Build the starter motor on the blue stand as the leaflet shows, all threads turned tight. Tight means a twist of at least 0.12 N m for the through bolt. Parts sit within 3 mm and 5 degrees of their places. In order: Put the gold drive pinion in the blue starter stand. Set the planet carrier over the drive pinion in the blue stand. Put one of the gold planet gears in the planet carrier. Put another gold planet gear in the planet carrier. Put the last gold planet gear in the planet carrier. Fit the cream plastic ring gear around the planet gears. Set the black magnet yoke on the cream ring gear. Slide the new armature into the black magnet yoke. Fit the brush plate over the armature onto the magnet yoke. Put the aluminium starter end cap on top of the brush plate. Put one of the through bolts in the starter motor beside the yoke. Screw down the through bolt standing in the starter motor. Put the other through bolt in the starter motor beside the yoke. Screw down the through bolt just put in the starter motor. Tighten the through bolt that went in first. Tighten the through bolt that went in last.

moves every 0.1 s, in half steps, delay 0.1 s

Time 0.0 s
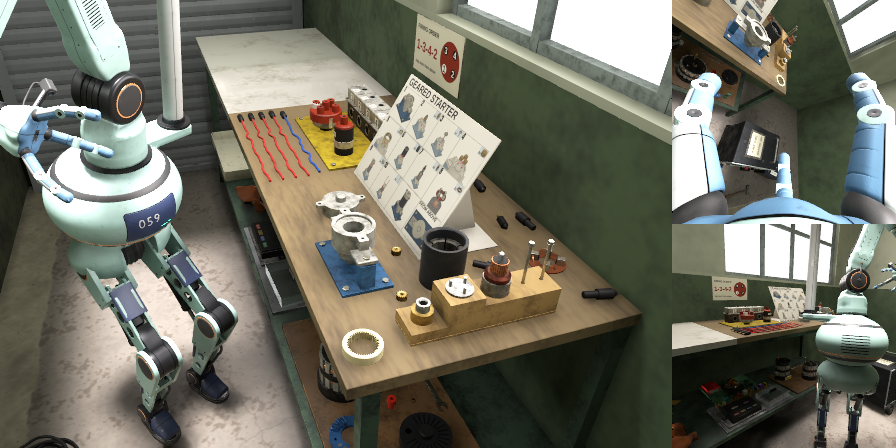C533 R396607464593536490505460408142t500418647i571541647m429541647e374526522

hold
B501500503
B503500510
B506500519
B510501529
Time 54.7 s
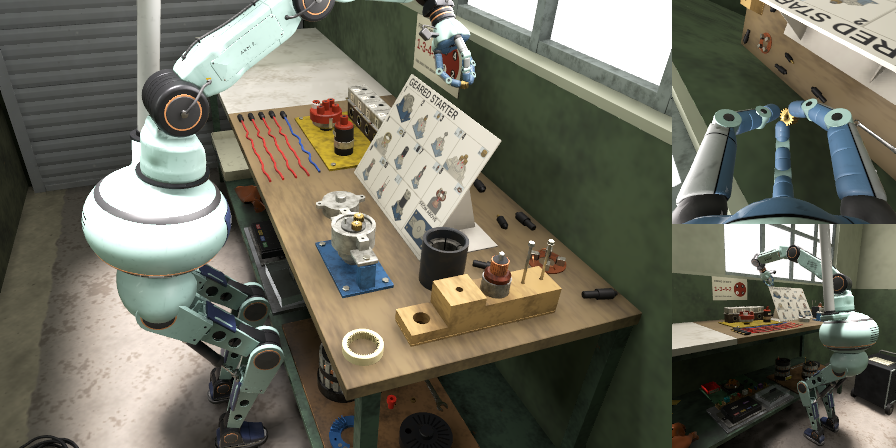C533 R576612580528574438493566575015t500486644i515506646m485506646e484565578

R459456441524560485500
R456466438523562488500
R452476434521562493500
R448486431522564499500
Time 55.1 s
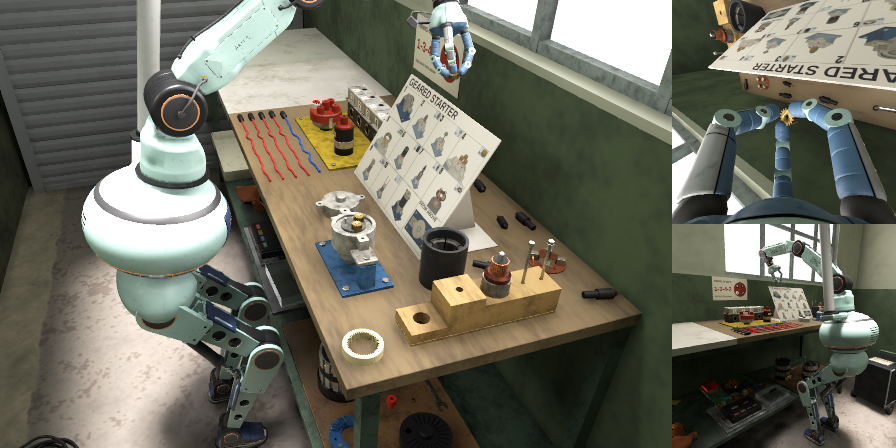C533 R566604568508583445535550579015t500486644i515506646m485506646e482557569

R443496429522562506500
R440506426522562510500
R435514424522562515500
R435520425522562517500
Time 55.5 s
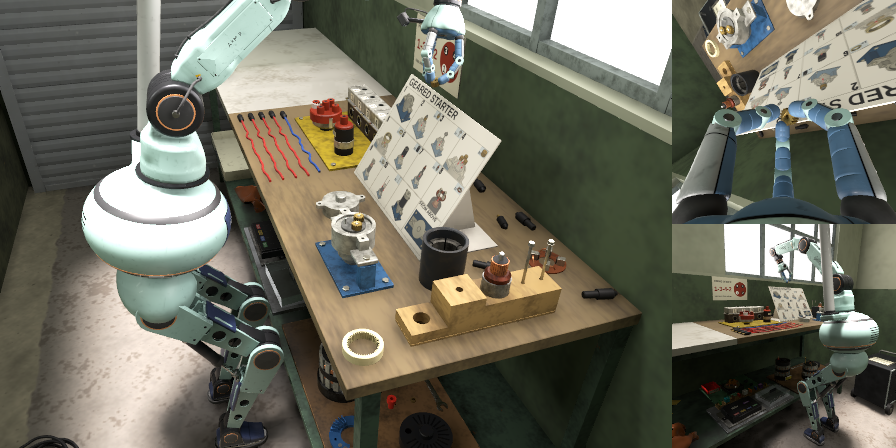C533 R553604552482590461567540562015t500486644i515506646m485506646e481551558

R438526427522560517500
R441528428522560515500
R443530429521562513500
R447530433519562509500
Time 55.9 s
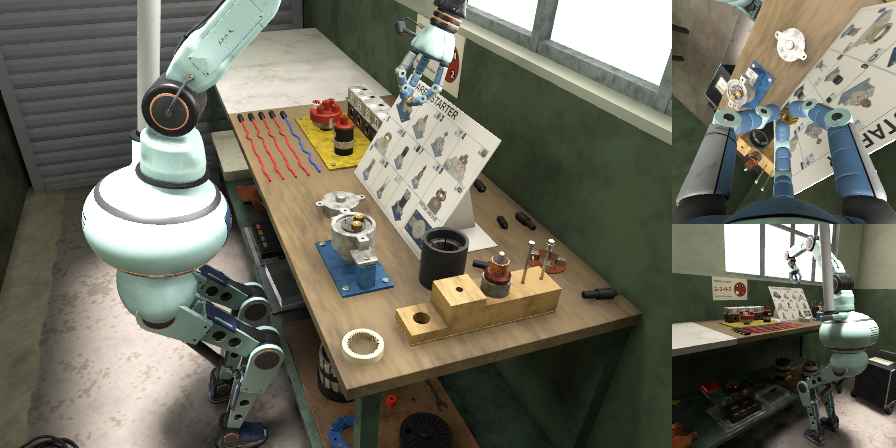C533 R539609538460591490585541533015t500486644i515506646m485506646e478546545

R453530435518564505500
R459530439514564503500
R464530441511564500500
R466528445511564500500
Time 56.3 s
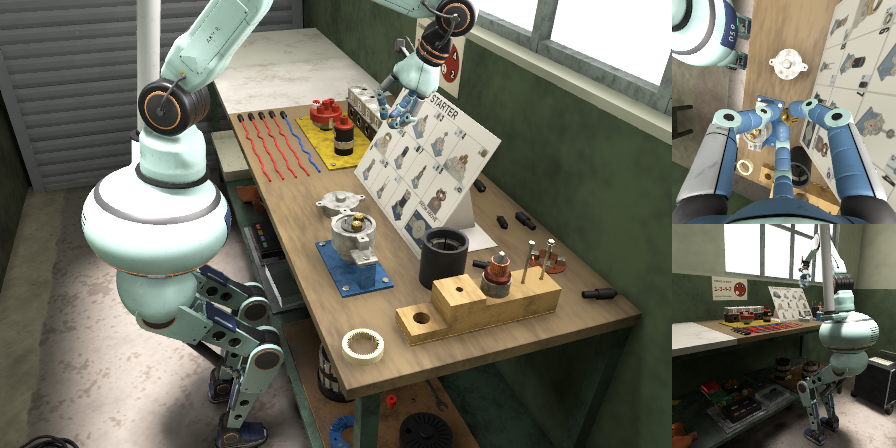C533 R529616525460589522591542494015t500486644i515506646m485506646e473541533

R468528451509564501500
R471528452509564501500
R472528455509564501500
R473526457507566501500
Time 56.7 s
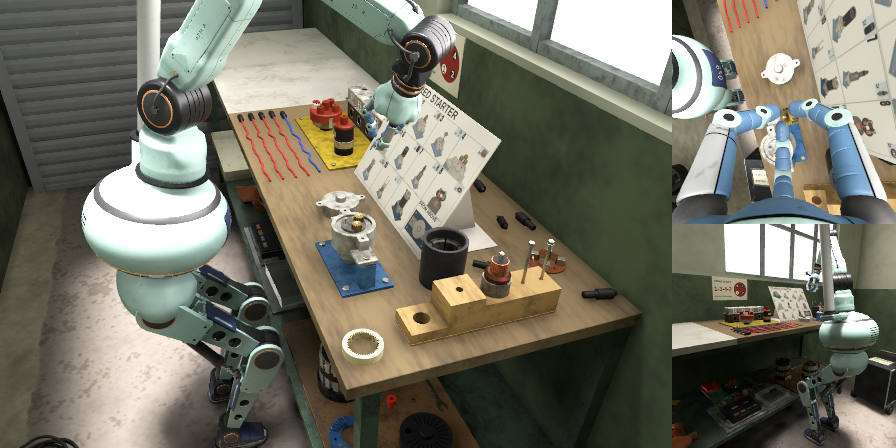C533 R522622515477586545578544455015t500486644i515506646m485506646e467538525

R474524461508566503500
R473524464511564504500
R477524466511564504500
R478522468513564505500
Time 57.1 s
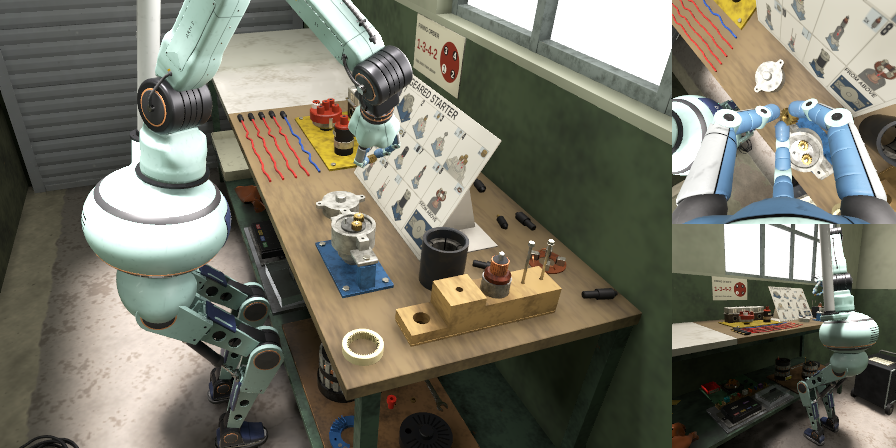C533 R517628507501582557546551427015t500486644i515506646m485506646e460535520

R477520471516562506500
R479522472516562506500
R479522472517564508500
R479520472518562507500
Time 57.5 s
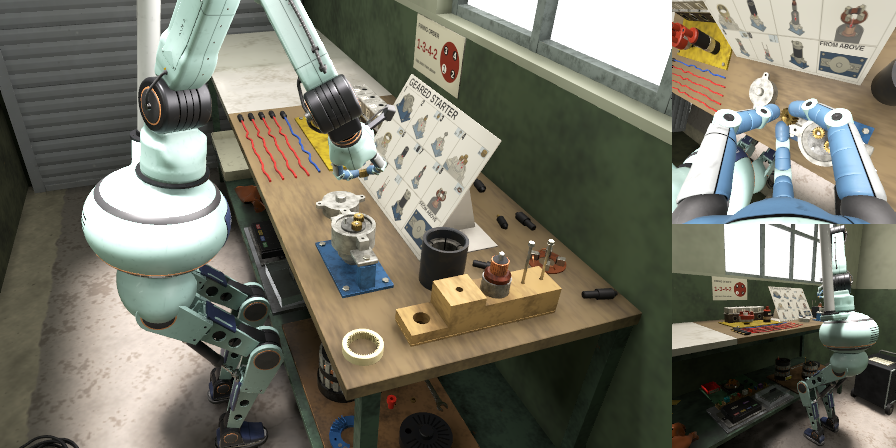C533 R514632501523576561511560421015t500486644i515506646m485506646e455533517

R477520471518562507500
R477522473519562509500
R477524473521562508500
R477528471520558507500
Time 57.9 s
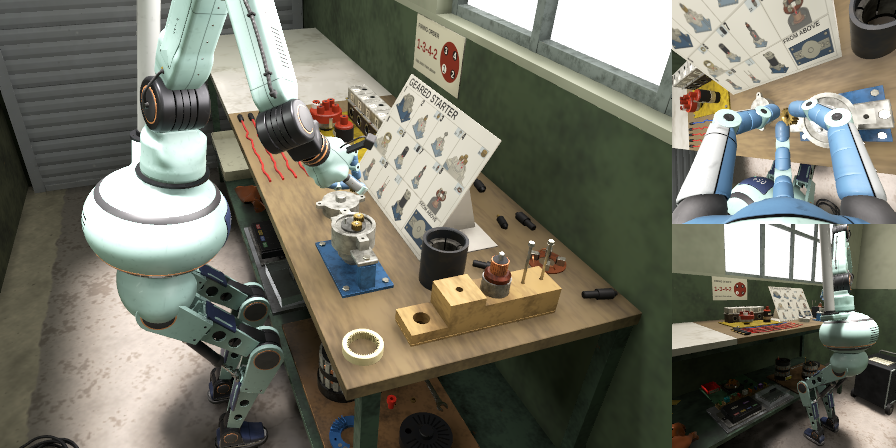C533 R510637494549569553467571438015t500486644i515506646m485506646e451532514

R476532474520552507500
R479534481516542506500
R487532490509524505500
R496528495503510503500
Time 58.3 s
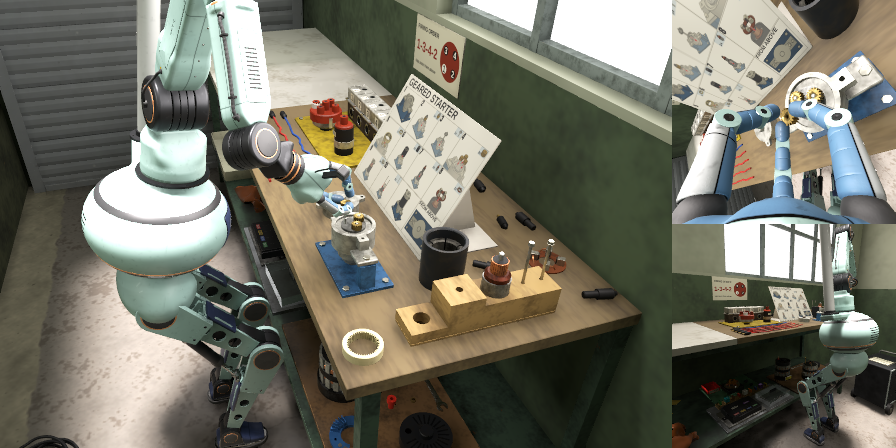C533 R505644488563565542446576465015t500486644i515506646m485506646e449532509

R499518498
R500510500
hold
hold
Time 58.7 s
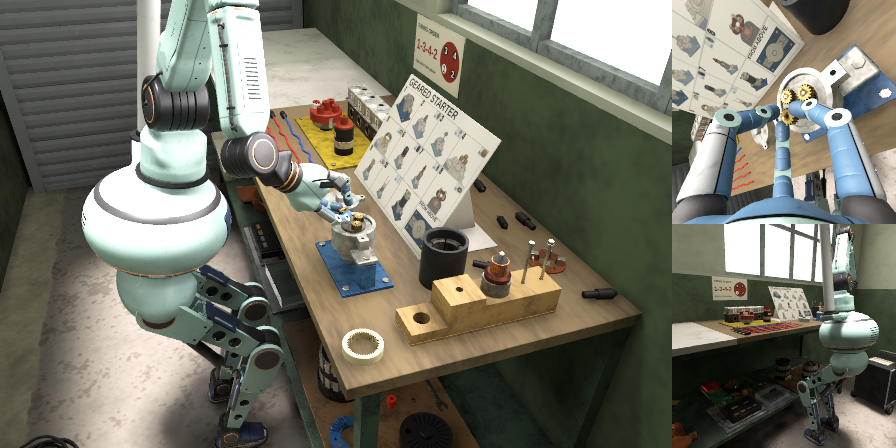C533 R505648488564565541444576467015t500486644i515506646m485506646e451534507

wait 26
R502506499
R503512501
R503514501
R500516500
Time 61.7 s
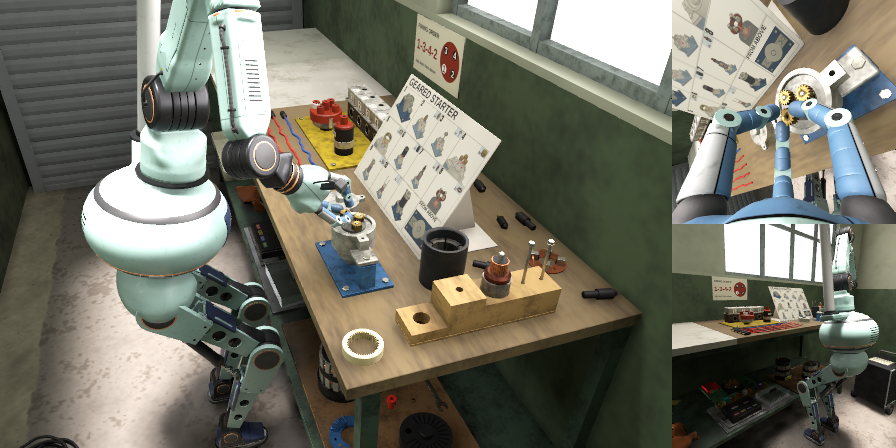C533 R505648488564565541444576466015t500486644i515506646m485506646e451535506

R501516502
R502514504501500502500
hold
hold
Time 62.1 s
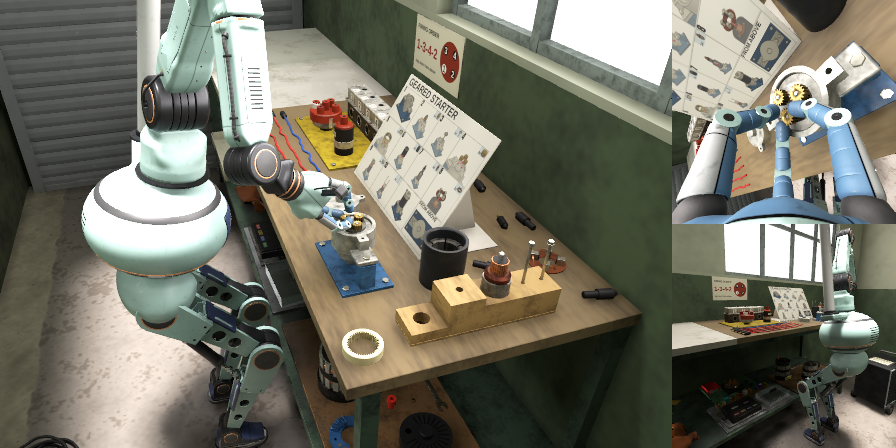C533 R506652488563565541444576466015t500486644i515505645m485506646e453536504

hold
hold
hold
hold
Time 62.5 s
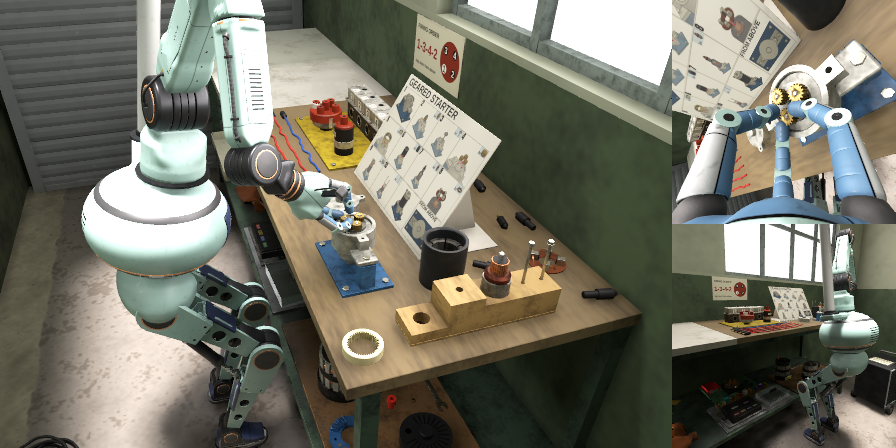C533 R506652488563565542444576467015t500486644i515505645m485506646e453537504

hold
hold
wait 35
R501498502t500498500i496501499m504500498
R503496501t500495501i500504500m500502499
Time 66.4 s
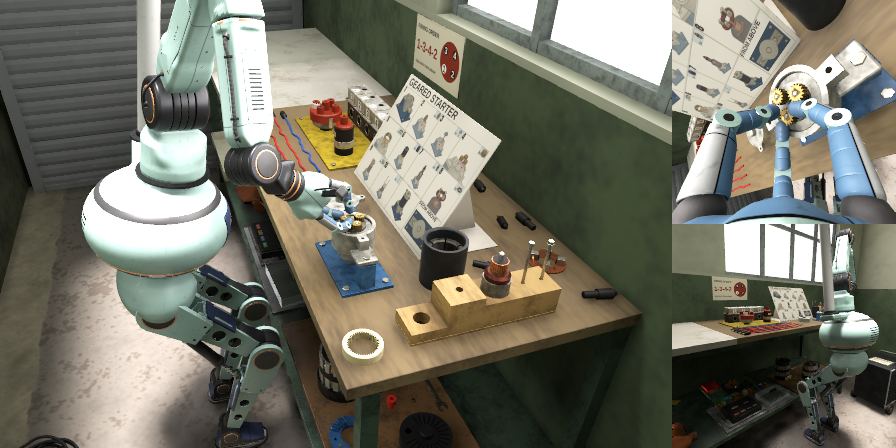C533 R506652488563565542444576467015t500486644i515505645m485506646e453537504

R503496501t500492502i504505501m496505500
Rt500493502i504505501m495505501
Ri504504501
Ri503503501
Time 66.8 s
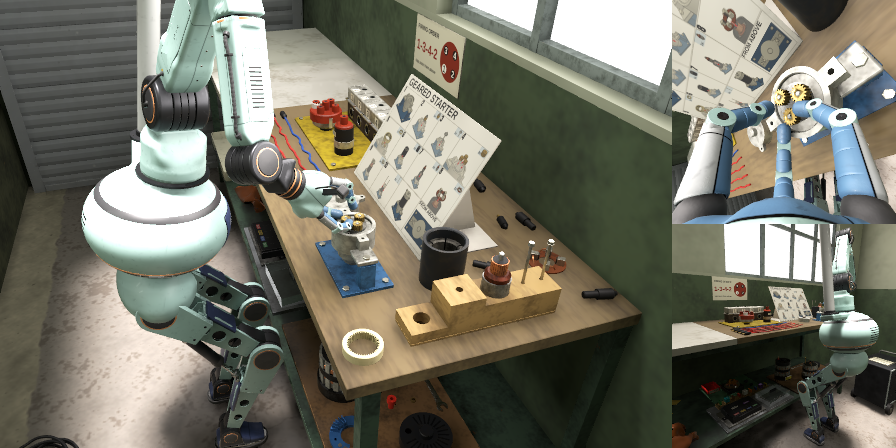C533 R506651488563565542444576467026t500478646i518510646m482511646e453536504

Ri503502501m499500500
Ri502501501
hold
R500498500i502500501
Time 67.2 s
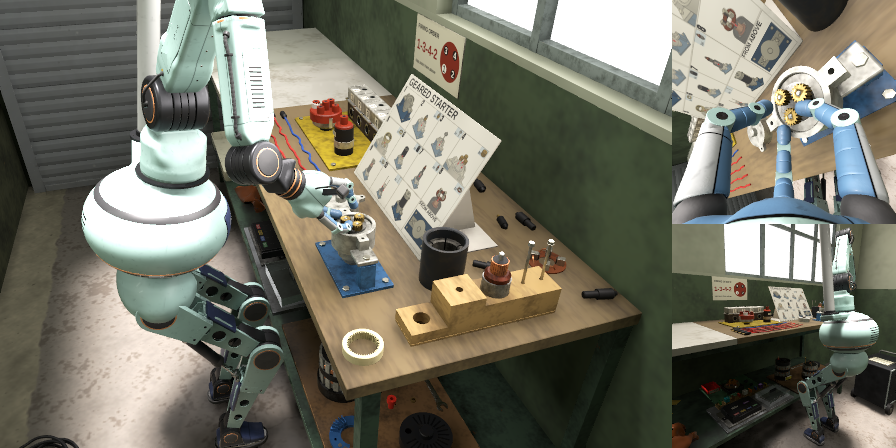C533 R506651488563565542444576467030t500477647i520512646m480511647e453536504

R500488500
R497476499
R487468490i501499500
R477470477t500494500i505502500m495503500
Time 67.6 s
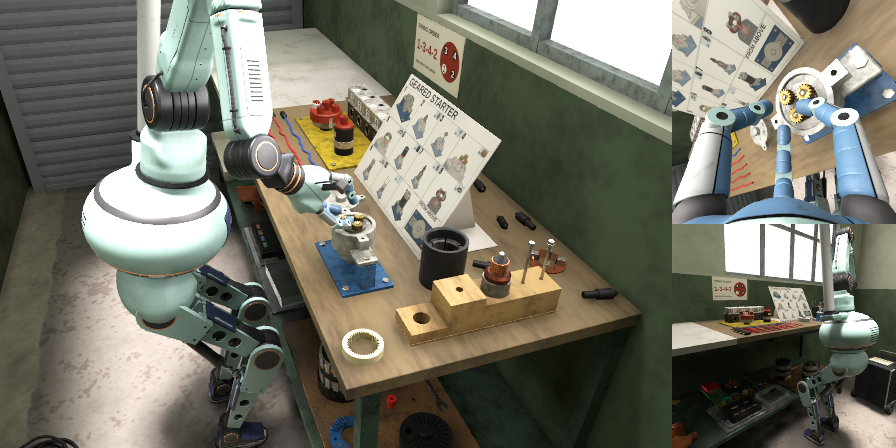C533 R505648488563565542444576467030t500477647i521512647m480511647e452535506

R482480458499506498500t500482500i514508499m485509500
R493492442499512498500t500471500i524514499m475515500
R504508433500520500500t500471500i525515500m474515500
R510520428500526500500i518511500
